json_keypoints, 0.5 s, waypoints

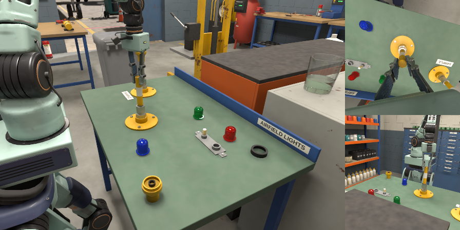R 397 238 1009, 1 0 -100, -48 88 0, 24. Base. Camera 108 -612 1335, 41 77 -49, 88 -47 0
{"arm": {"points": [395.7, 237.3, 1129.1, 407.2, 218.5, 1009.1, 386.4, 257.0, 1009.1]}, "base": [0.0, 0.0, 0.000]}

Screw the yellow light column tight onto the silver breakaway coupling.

{"arm": {"points": [395.7, 237.7, 1126.8, 409.8, 214.6, 1006.6, 382.2, 263.4, 1007.1]}, "base": [0.0, 0.1, 0.000]}
